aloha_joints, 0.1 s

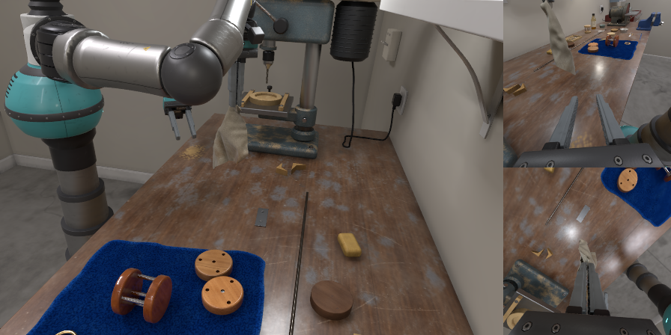R joints 84 69 -57 116 102 -115 -29, 326 -273 246, 0 3 -100, -98 19 1, 2. L joints 59 48 -84 116 -66 38 -59, 289 -61 95, -17 -86 -47, -98 19 1, 35. Torso joints 309. Camera -61 -915 466, 50 73 -46, 84 -55 4
[1.038, 0.832, -1.467, 2.031, -1.151, 0.659, -1.028, 0.44, 1.473, 1.201, -0.998, 2.026, 1.782, -1.999, -0.512, 0.03, 0.309]

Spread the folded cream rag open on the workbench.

[1.038, 0.832, -1.467, 2.031, -1.151, 0.658, -1.028, 0.44, 1.474, 1.201, -0.999, 2.026, 1.783, -1.999, -0.511, 0.04, 0.309]
